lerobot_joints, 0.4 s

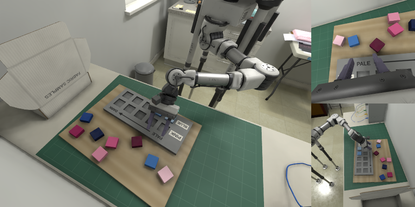R joints -69 92 88 114 123 75 -68, 813 135 81, 59 20 -78, 31 -95 0, 56. Torso joints 611. Base. Camera 1041 312 587, -49 -42 -76, -69 72 6
{"j1.pos": -68.8, "j2.pos": 91.8, "j3.pos": 87.5, "j4.pos": 114.1, "j5.pos": 122.7, "j6.pos": 75.3, "j7.pos": -67.7, "grip.pos": 51, "t1.pos": 610.9, "forward.pos": 0.0, "left.pos": 0.0, "turn_left.pos": 0.0}

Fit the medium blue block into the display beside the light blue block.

{"j1.pos": -62.6, "j2.pos": 90.7, "j3.pos": 88.4, "j4.pos": 96.0, "j5.pos": 122.2, "j6.pos": 71.1, "j7.pos": -61.1, "grip.pos": 51, "t1.pos": 610.9, "forward.pos": -0.1, "left.pos": 0.1, "turn_left.pos": 0.0}
